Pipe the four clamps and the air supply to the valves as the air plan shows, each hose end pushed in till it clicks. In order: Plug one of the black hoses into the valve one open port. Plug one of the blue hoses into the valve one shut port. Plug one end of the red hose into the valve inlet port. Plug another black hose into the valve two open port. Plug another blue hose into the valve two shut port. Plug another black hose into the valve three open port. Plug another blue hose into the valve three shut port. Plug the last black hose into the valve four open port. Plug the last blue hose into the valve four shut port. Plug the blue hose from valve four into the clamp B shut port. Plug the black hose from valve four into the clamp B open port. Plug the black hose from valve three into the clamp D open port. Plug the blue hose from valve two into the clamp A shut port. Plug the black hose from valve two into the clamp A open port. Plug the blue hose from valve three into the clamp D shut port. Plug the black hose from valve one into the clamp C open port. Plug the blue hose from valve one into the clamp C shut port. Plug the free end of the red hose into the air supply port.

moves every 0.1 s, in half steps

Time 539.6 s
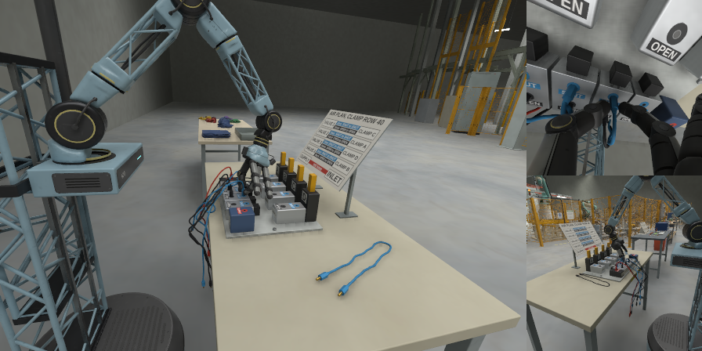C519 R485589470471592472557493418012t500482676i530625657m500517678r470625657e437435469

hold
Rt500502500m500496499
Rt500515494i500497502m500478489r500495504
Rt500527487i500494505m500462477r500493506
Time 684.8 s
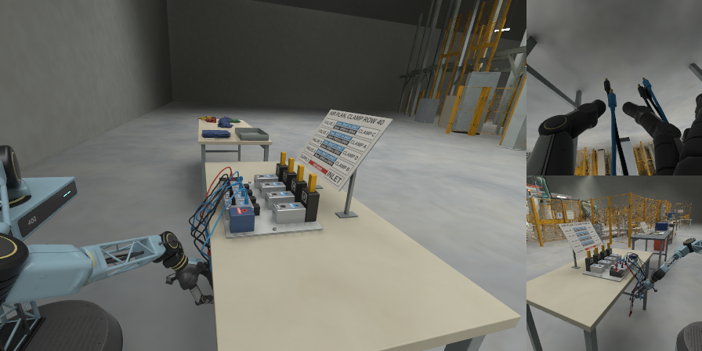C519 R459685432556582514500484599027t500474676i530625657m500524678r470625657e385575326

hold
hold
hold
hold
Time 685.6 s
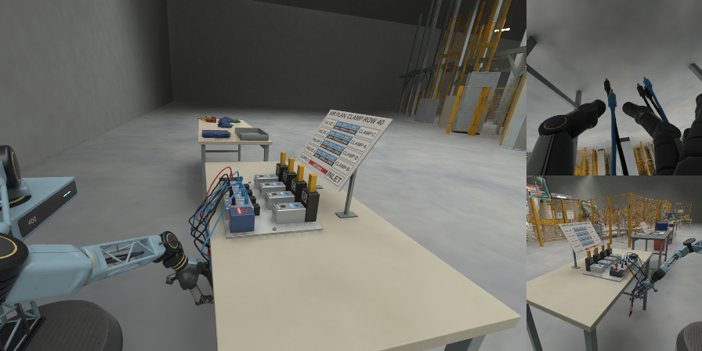C519 R459685432556582514500484599027t500474676i530625657m500524678r470625657e385575326

hold
hold
hold
hold
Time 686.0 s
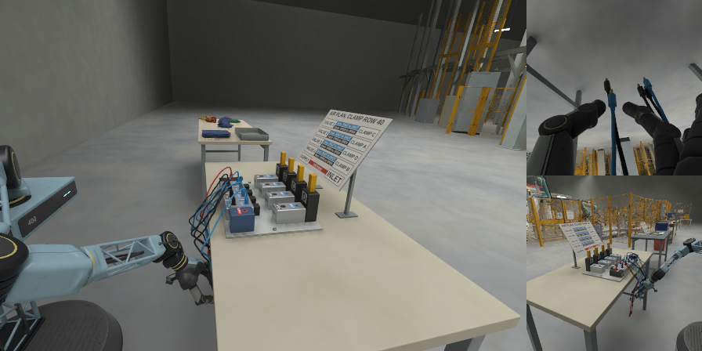C519 R459685432556582514500484599027t500474676i530625657m500524678r470625657e385575326

hold
R502506500
R504510502498500502500
R504512502
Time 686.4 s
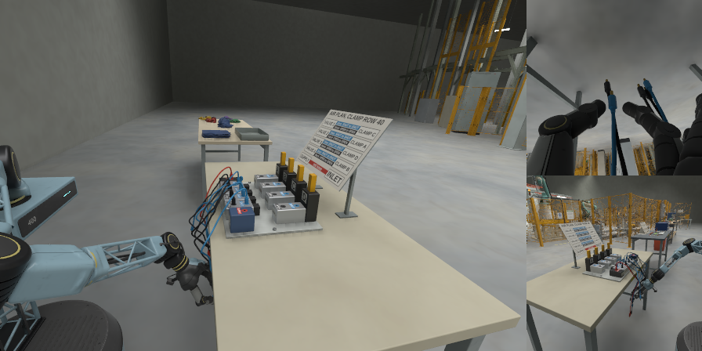C519 R459686432556582513500484599027t500474676i530625657m500524678r470625657e386575327

R504510500496500502500
R504506500
Rr500499500
hold
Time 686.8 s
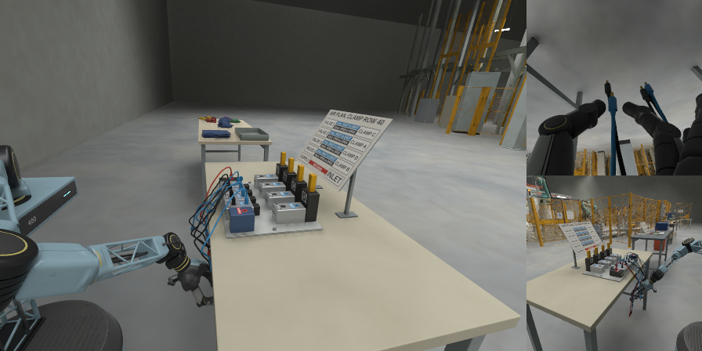C519 R460687432555583512500486599027t500474676i530625657m500524678r470624657e387575328

hold
Rr500501499
Rr500501500
Rr500500501
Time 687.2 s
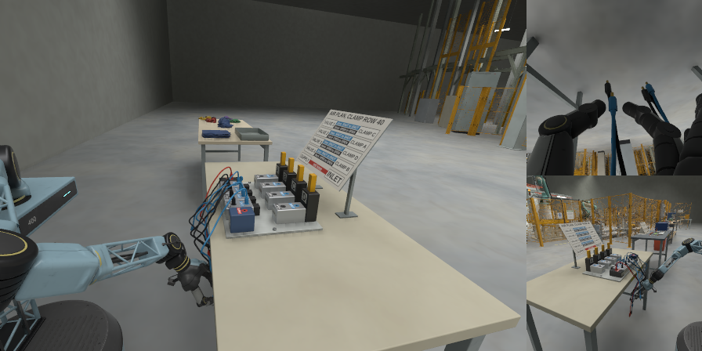C519 R460687432555583512500486599027t500474676i530625657m500524678r470625656e387575328

Rr500500501
hold
hold
hold
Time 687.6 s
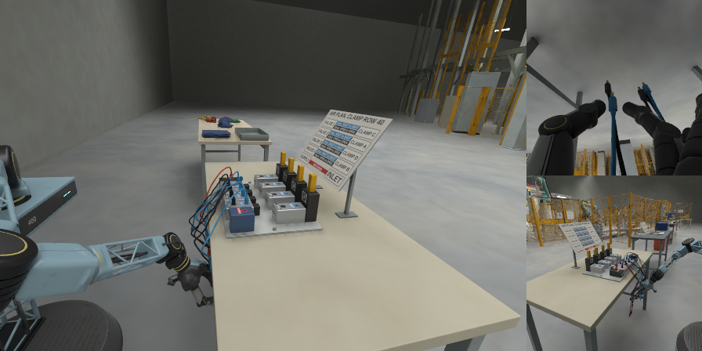C519 R460687432555583512500486599027t500474676i530625657m500524678r470623658e387575328

Rr500501498
hold
Rr500503496
Rr500504496
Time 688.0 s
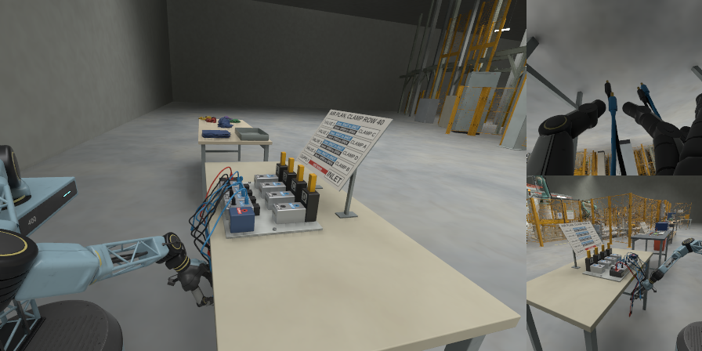C519 R460687432555583512500486599027t500474676i530625657m500524678r470621661e387575328

hold
Rr500505494
Rr500506493
Rr500506492
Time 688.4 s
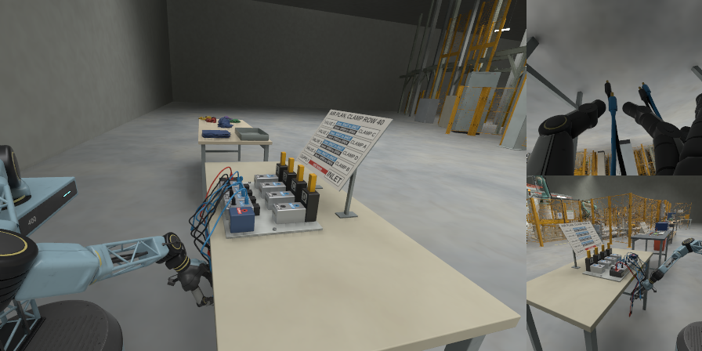C519 R460687432555583512500486599027t500474676i530625657m500524678r470621660e387575328

Rr500507491
Rr500508490
Rr500507492
Rr500503497
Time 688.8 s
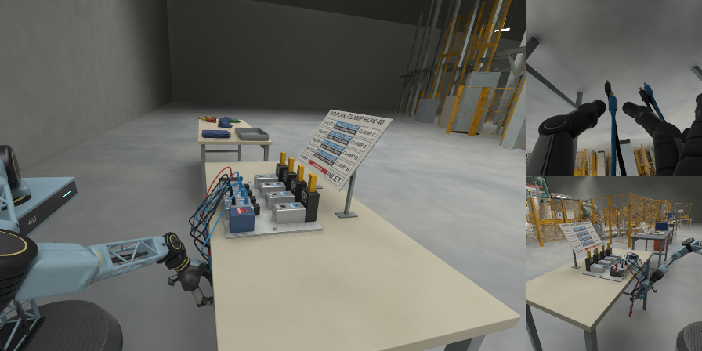C519 R460687432555583512500486599027t500474676i530625657m500524678r470625657e387575328

Rr500501499
hold
Rr500501499
Rr500503497
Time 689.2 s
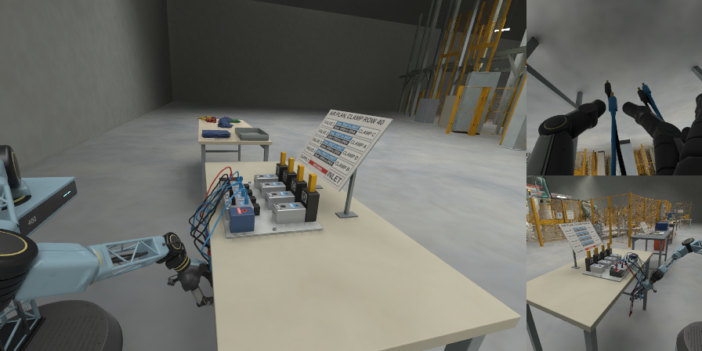C519 R460687432555583512500486599027t500474676i530625657m500524678r470623659e387575328

Rr500503497
hold
hold
R502500498
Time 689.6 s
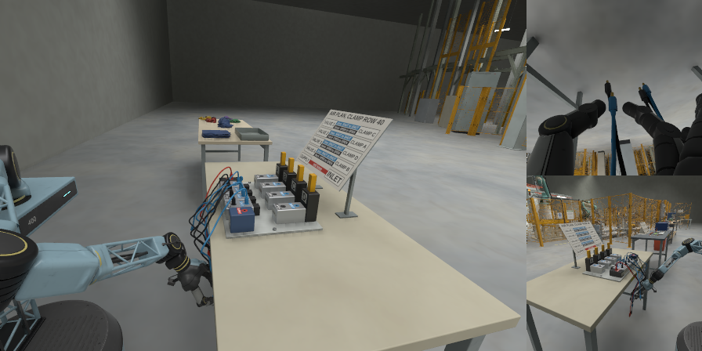C519 R460687432555583512500486599027t500474676i530625657m500524678r470623659e387575328

R504500496
R504500498
R502500500r500504496
Rr500505495
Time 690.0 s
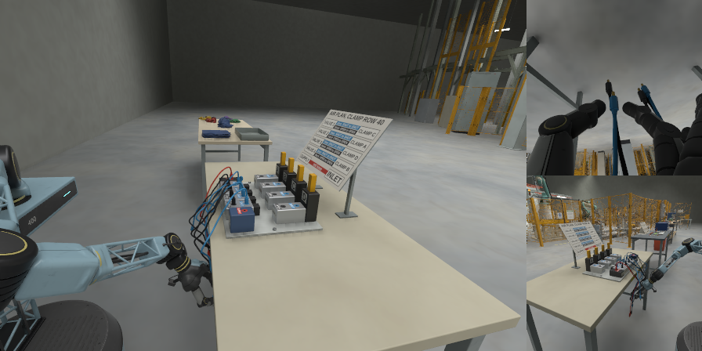C519 R461687432555583512500486599027t500474676i530625657m500524678r470623659e387575328

hold
Rr500505494
Rm500499500r500503497
Rt500504500m500496500r500501499
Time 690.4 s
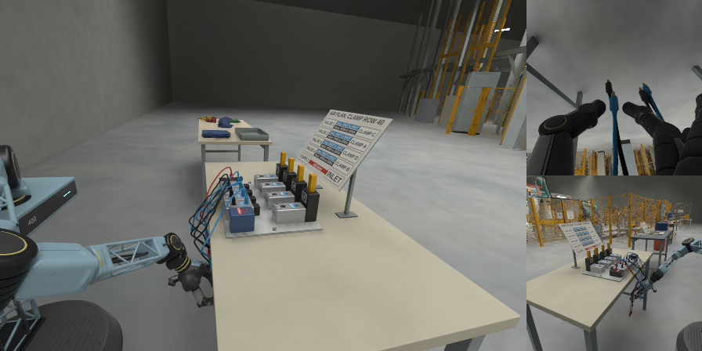C519 R461687432555583512500486599026t500474676i530625657m500523678r470624658e387575328

Rm500495500
Rt500504500m500495500
Rt500504500m500495500
Rt500504500m500495500
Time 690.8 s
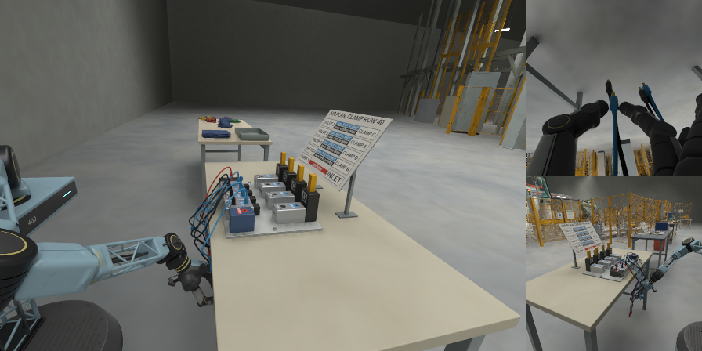C519 R460687432555583512500486599015t500479676i530625657m500517678r470623659e387575328

Rt500504500m500495500
Rt500504500m500495500
Rt500499500m500499500
Rt500510496i500497502m500484493r500500499
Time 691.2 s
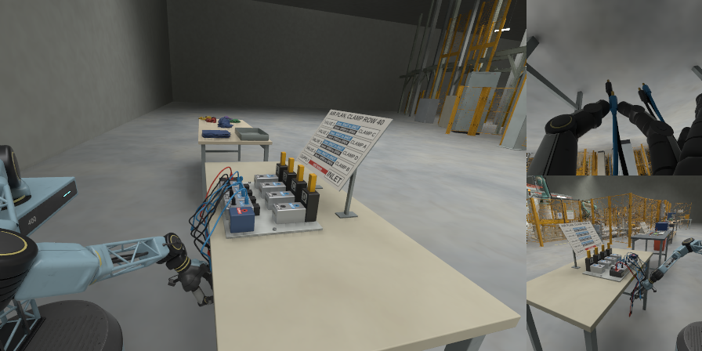C519 R460687432555583512500486599011t500481676i530624657m500515679r470622659e387575328

Rt500523490i500494505m500466481r500497502
Rt500533482i500492506m500453468r500494505
Rt500532483i500492506m500454469r500494505
Ri500492506r500495504
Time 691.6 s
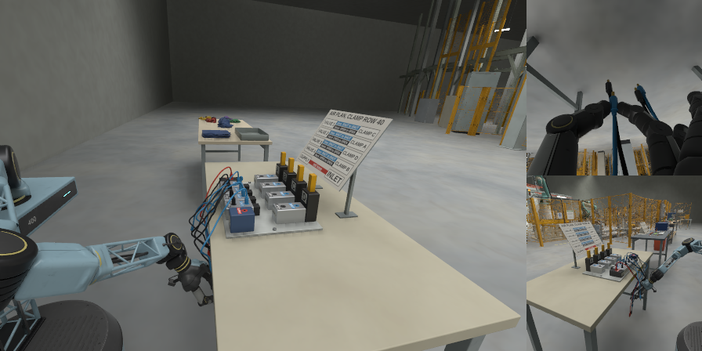C519 R460687432555583512500486599006t500484675i530616663m500513677r470614666e387575328

Ri500492505r500496503
Ri500492505r500496503
Ri500492505
Ri500493504r500497502
